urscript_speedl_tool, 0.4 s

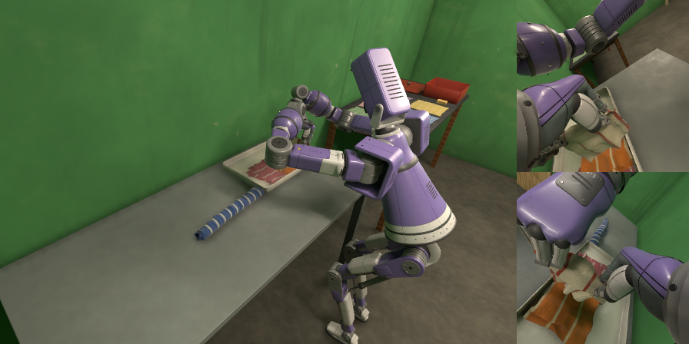R 170 695 1368, 0 100 -1, -64 0 -77, 2, tips 17 34 125, 20 53 126, 2 49 126, -13 47 122. L 262 695 1294, 1 100 -1, -64 0 -77, 0, tips 15 -33 124, 21 -47 125, 2 -47 125, -13 -47 122. Base. Camera 1702, 3 56 83, 100 -5 0

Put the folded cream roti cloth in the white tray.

speedl(in_tool([0.000, 0.000, 0.000, 0.00, 0.00, 0.00]), a=5) # right
rq_move(255) # right
set_thumb([0.000, 0.000, 0.000]) # right
set_index([0.000, 0.000, 0.000]) # right
set_middle([0.000, 0.000, 0.000]) # right
set_ring([0.000, 0.000, 0.000]) # right
speedl(in_tool([0.000, 0.000, 0.000, 0.00, 0.00, 0.00]), a=5) # left
rq_move(255) # left
set_thumb([0.000, 0.000, 0.000]) # left
set_index([0.000, 0.000, 0.000]) # left
set_middle([0.000, 0.000, 0.000]) # left
set_ring([0.000, 0.000, 0.000]) # left
set_base([0.009, 0.000, 0.001])
